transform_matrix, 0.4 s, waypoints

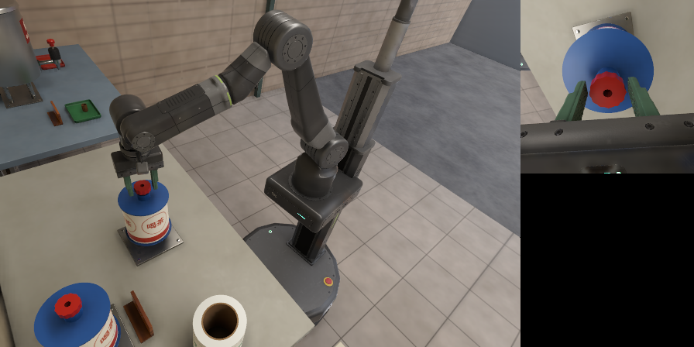R 593 -214 224, 0 0 -100, 96 -27 0, 52. Base. Camera 858 360 855, -59 -44 -67, -69 71 14
matrix: 0.269 0.963 -0.002 0.593 0.963 -0.269 0.000 -0.214 -0.001 -0.002 -1.000 0.224; gripper: 0.052
base: 0.000 0.000 0.000

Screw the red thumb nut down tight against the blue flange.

matrix: -0.580 0.815 -0.003 0.593 0.815 0.580 -0.001 -0.213 0.001 -0.003 -1.000 0.224
